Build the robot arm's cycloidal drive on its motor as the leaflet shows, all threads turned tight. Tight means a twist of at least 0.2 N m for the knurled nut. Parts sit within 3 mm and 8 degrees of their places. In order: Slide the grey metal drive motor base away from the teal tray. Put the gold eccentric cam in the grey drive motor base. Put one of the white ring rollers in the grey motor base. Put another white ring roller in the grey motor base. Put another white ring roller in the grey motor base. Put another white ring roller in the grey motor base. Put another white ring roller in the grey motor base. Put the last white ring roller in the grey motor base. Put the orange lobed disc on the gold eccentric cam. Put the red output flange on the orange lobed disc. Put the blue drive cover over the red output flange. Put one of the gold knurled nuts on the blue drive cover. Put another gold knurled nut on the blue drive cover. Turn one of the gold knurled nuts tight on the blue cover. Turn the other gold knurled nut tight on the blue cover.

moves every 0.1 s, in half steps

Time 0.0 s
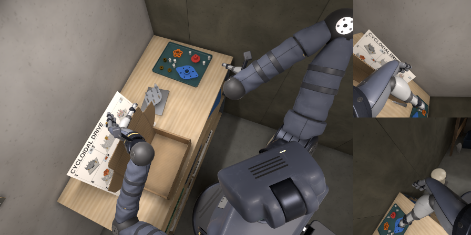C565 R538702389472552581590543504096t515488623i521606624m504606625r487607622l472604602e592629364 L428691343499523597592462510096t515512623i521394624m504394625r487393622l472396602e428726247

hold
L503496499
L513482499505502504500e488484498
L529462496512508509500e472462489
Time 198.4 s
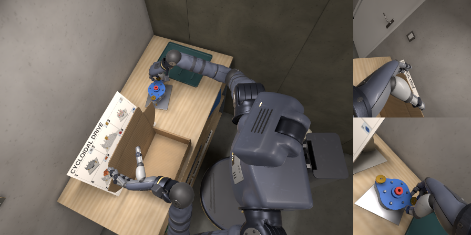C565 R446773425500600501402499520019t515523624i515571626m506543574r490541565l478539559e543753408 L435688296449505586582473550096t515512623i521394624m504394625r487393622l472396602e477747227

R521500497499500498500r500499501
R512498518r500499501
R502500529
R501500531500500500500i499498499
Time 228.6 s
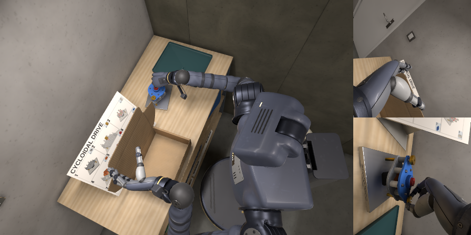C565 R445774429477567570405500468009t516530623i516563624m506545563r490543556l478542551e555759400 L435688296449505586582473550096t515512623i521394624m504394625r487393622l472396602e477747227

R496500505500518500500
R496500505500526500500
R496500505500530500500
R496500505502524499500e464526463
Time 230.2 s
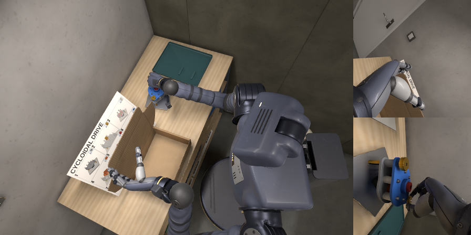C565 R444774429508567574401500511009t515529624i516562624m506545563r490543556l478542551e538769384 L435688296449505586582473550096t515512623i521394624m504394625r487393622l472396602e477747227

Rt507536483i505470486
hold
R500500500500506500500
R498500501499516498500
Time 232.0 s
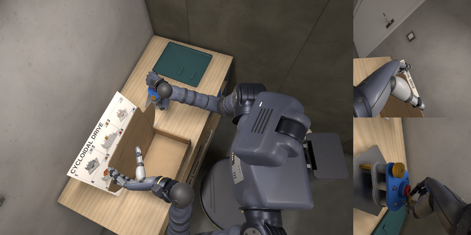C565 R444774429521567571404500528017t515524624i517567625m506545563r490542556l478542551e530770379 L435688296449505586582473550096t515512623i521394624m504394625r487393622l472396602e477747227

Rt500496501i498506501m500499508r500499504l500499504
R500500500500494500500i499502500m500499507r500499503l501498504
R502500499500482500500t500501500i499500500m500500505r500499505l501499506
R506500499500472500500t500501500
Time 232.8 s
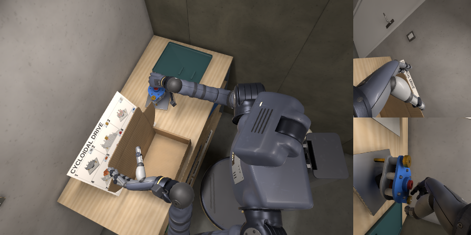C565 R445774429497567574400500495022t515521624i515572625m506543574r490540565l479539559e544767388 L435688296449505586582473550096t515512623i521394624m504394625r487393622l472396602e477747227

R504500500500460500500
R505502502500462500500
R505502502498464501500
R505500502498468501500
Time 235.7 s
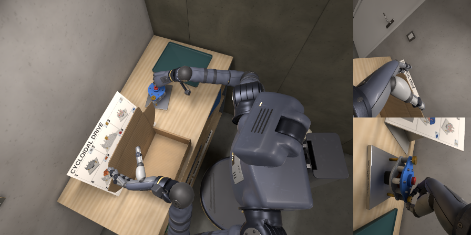C565 R445774429467567566410500455008t516531623i515564624m507543566r490541558l478541553e560754405 L435688296449505586582473550096t515512623i521394624m504394625r487393622l472396602e477747227

Rm500501498r500501498l500501498
hold
hold
R499498498m500501499r500501499
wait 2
R499500498500512500500
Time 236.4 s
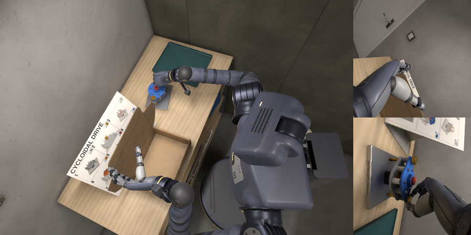C565 R445774429468567567410500456008t516531623i515564624m507545563r490542556l478542551e559754405 L435688296449505586582473550096t515512623i521394624m504394625r487393622l472396602e477747227

R496500497500524500500
R496498497500530500500
R496498497500528500500
R499498498500518500500t505535484r499501500
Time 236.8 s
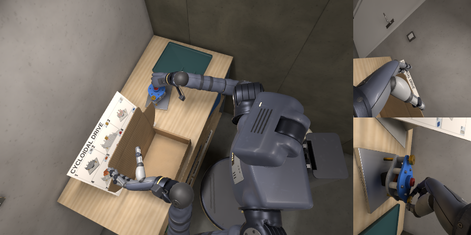C565 R445774429481567571403500475009t513530624i516562624m507545563r490542556l478542551e553761397 L435688296449505586582473550096t515512623i521394624m504394625r487393622l472396602e477747227

hold
Rt506536483i506468485
hold
R500498500502502499500
R499498498502512499500
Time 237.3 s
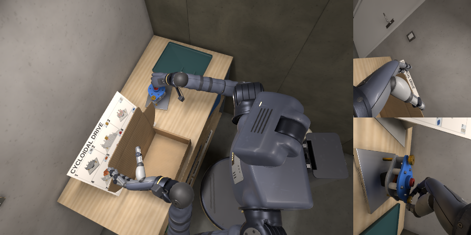C565 R445774429482567572403500476009t513530624i516562624m507545563r489543556l478542551e552762396 L435688296449505586582473550096t515512623i521394624m504394625r487393622l472396602e477747227

R497498499500522500500
R497498499500526500500
R497498499502526499500t508536482
R500498500502516499500
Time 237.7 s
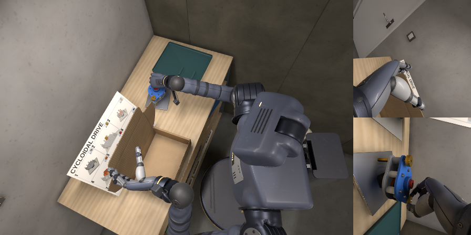C565 R445774429494567574400500492009t513530624i516562624m507545563r489543556l478542551e546767390 L435688296449505586582473550096t515512623i521394624m504394625r487393622l472396602e477747227

hold
R502498499500502500500
hold
Rt506529489i504476490
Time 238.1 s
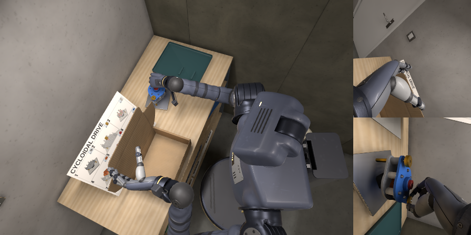C565 R445774428495567574400499494010t513529624i515562624m507545563r489543556l478542551e545767389 L435688296449505586582473550096t515512623i521394624m504394625r487393622l472396602e477747227

Rt502510497i501491497
Rt500499500i500501500
Rt500498499i501502500
Rt500497500i500503500
Rt500496500i500503500
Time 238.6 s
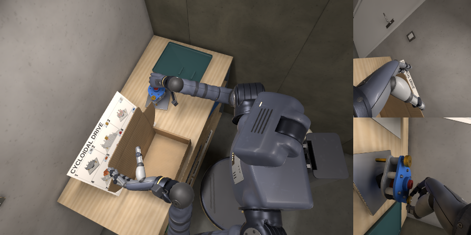C565 R445774428496567574400500495014t513526624i516566624m507545563r489543556l478542551e545767389 L435688296449505586582473550096t515512623i521394624m504394625r487393622l472396602e477747227

Rt501494501i499507501m500499505r500498503l501498502
Rt501496501i499507501m500499506r501497504l501497503
R500496500t502498500i500504500m499500506r500499505l500499504
R501474497i500499500m499500506r500500503l500499503
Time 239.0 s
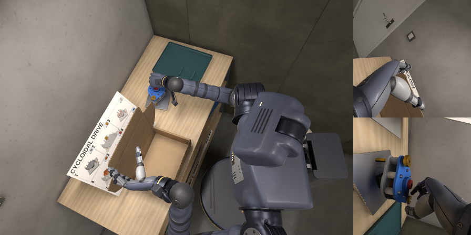C565 R445773428496567574400500495022t514522624i515572625m506544569r490541560l478540554e544767389 L435688296449505586582473550096t515512623i521394624m504394625r487393622l472396602e477747227

R499450494497500499500i500499500m500499505r500500502l500500502
R496450484489496497500m500499504r500500502l501500502
R495464478479494496500r500499505l501500504
R495480471471492493500t500505499i500495499r500500504l501500503
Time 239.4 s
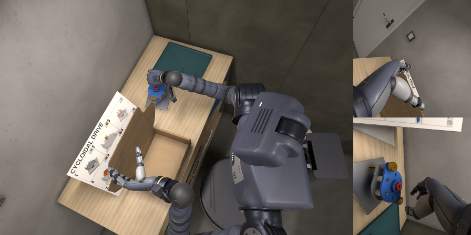C565 R444764424496575566400501492020t515522624i515571625m506543574r490540564l479539558e539765392 L435688296449505586582473550096t515512623i521394624m504394625r487393622l472396602e477747227

R494488469467490493500t500501500i500499500l500500503
R493494467467488493500t501507499i501493499l501500500
R492496465467490493500t500498501i500502501l500500501
R492498465467490493500t500505499i500494499m500500499r500500499l500500499
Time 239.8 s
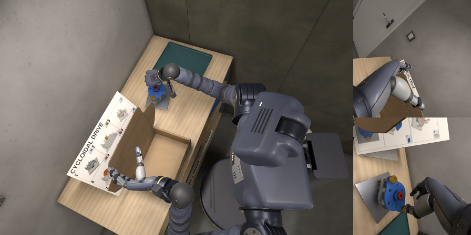C565 R442764416495589546401503483015t515526624i516568625m506543574r490541566l479539559e533764394 L435688296449505586582473550096t515512623i521394624m504394625r487393622l472396602e477747227

R491498464467490493500t500497501i499503501m500500501r500499500l500500501
R492498465467490493500i499502500
R492498465468490495500r500500501
R492498468468490495500
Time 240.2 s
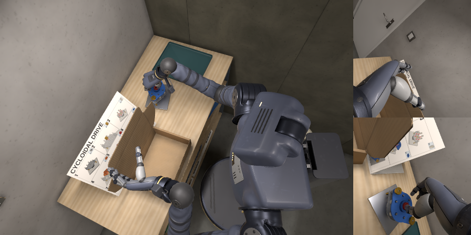C565 R441764408496597522403502475018t515524624i515570625m506543574r490540566l479539560e527763393 L435688296449505586582473550096t515512623i521394624m504394625r487393622l472396602e477747227

R492498470467490493500
R493502474469490494500
R496506480472490495500l500500499e477502488
R496514484483494498500
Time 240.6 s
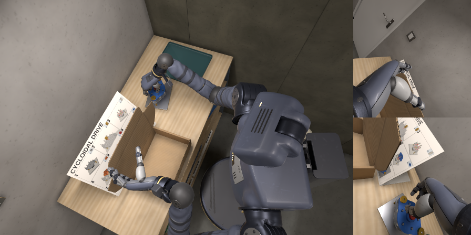C565 R439765402500600501405500468018t515524624i515570625m506543575r490540566l479539560e521763391 L435688296449505586582473550096t515512623i521394624m504394625r487393622l472396602e477747227

R497520486495498498500
R499516489
hold
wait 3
R500500500
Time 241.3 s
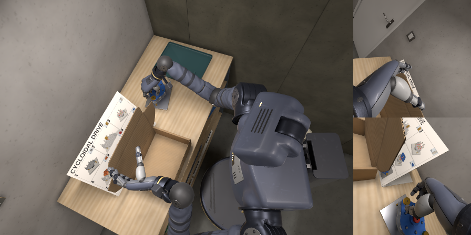C565 R439767400500600500405500467018t515524624i515570625m506543575r490540566l479539559e521764389 L435688296449505586582473550096t515512623i521394624m504394625r487393622l472396602e477747227

hold
hold
R500514500
R498526501500502500500
R498526501
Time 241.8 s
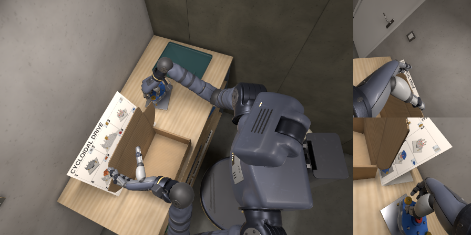C565 R439771400500600500405500468018t515524624i515570625m506543575r490540566l479539559e523764389 L435688296449505586582473550096t515512623i521394624m504394625r487393622l472396602e477747227

R499520498
R507512484
R518504474
R524500482
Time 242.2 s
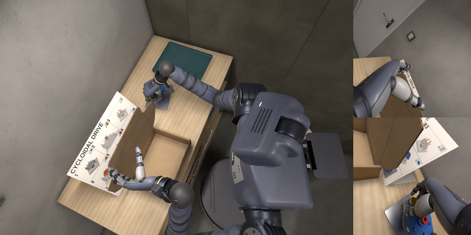C565 R441773397500600500405500468018t515524624i515570625m506543575r490540566l479539559e525766386 L435688296449505586582473550096t515512623i521394624m504394625r487393622l472396602e477747227

R525498500
R509500516
R491500525
R488500527
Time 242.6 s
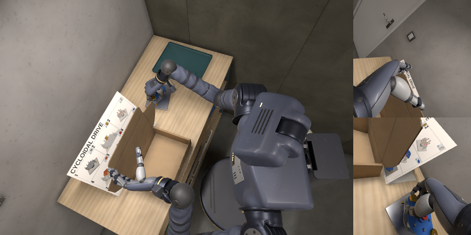C565 R442773399500600500405500468020t515524624i516573626m506543575r490540566l479539559e527766387 L436688296449505586582473550096t515512623i521394624m504394625r487393622l472396602e477747227

R493500529
R501500527
R506500527i500494499
R507500526i500492499
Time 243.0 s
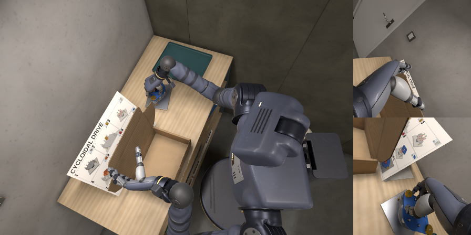C565 R442773405500600500405500468020t515524624i514574626m506543574r490540566l479539559e526765390 L435688296449505586582473550096t515512623i521394624m504394625r487393622l472396602e477747227

R500500521i501491499
R468500500i501493499
R439500477i500499500e450492489
R458500466i500502501
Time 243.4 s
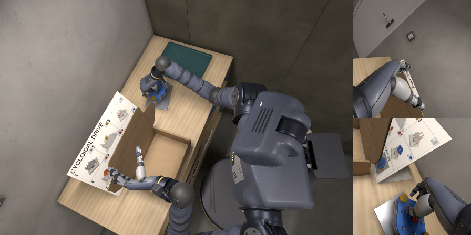C565 R434773404500600500405500468017t515523624i515567625m506543574r490540566l479539559e521763390 L435688296449505586582473550096t515512623i521394624m504394625r487393622l472396602e477747227

R495500466
R513498474i500502500
R511498475
R503498473t507503500
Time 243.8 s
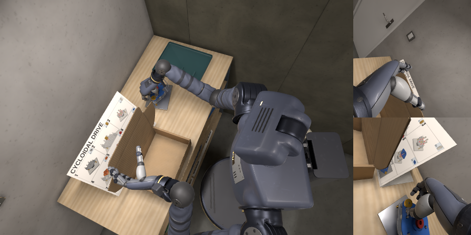C565 R436773399500600500405500468023t510519625i515570625m506543575r490540566l479539559e521765388 L436688297450505586582473550096t515512623i521394624m504394625r487393622l472396602e477747227

R493500472t508505500
R491500471t508508499
R498500476t505511498
R532500500t501509498
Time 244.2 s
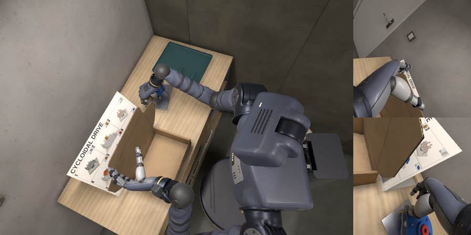C565 R436773394500600500405500468017t519525624i515570625m506543575r490540566l479539559e521766386 L435688296449505586582473550096t515512623i521394624m504394625r487393622l472396602e477747227

R562500525t498502500
R543498533t497498501
R506500531t497497501
R488502527
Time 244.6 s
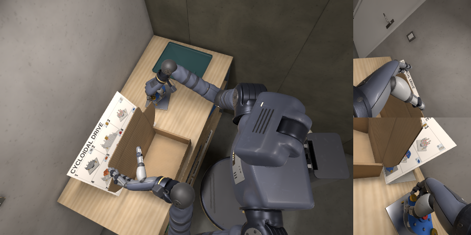C565 R442773399500600500405500468019t516524624i516574626m506543575r490540566l479539559e527766388 L436688296449505586582473550096t515512623i521394624m504394625r487393622l472396602e477747227

R490500528
R499500528t499499500i498495499e493496504
R507500526i499494499
R509500525i500492499
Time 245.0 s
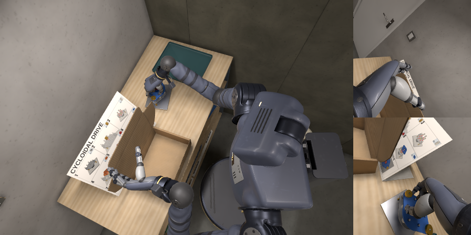C565 R442773405500600500405500468020t515523624i514574625m506543574r490540566l479539559e526765389 L435688296449505586582473550096t515512623i521394624m504394625r487393622l472396602e477747227

R500500521i501491499
R467500498
R438500475i500499500
R458500466i500502501
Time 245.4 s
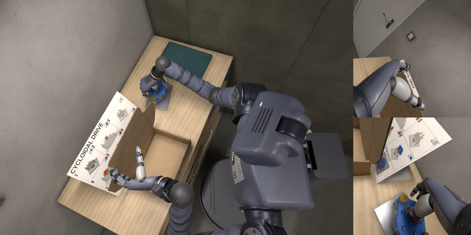C565 R434773404500600500405500468018t514523624i515567625m506543574r490540566l479539559e521763390 L435688296449505586582473550096t515512623i521394624m504394625r487393622l472396602e477747227

R496500468i500503501
R513498474
R510498476t505502500
R502500474
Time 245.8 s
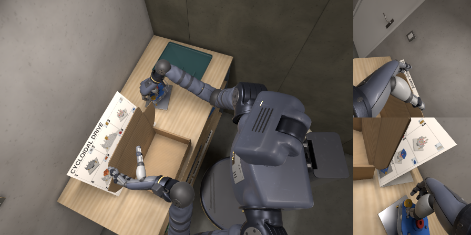C565 R436773399500600500405500468023t510519624i515570626m506543574r490540566l479539559e522764388 L436688297449505586582473550096t515512623i521394624m504394625r487393622l472396602e477747227

R493500472t508505500
R492500470t508508500
R498498476t505511499
R532500500t502510499
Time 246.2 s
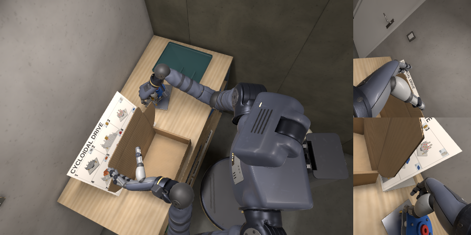C565 R436773394500600500405500468017t518525624i515570626m506543574r490540566l479539559e522765386 L435688296449505586582473550096t515512623i521394624m504394625r487393622l472396602e477747227

R563500522t498501500e548512501
R551500522t497498500
hold
Rt498498500
